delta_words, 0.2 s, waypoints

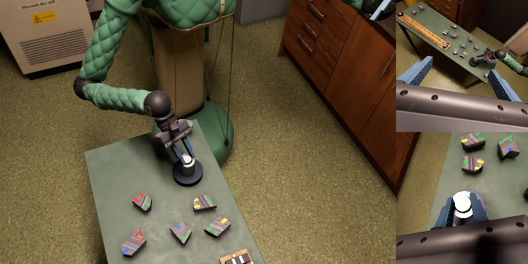R -39 1016 644, 44 74 -51, -75 0 -66, 31. L 368 502 748, -56 62 -54, -71 -3 70, 110. Camera 1125, 0 80 59, 100 0 0

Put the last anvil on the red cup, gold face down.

R right 0 open 33 L right 0 tipaway 0
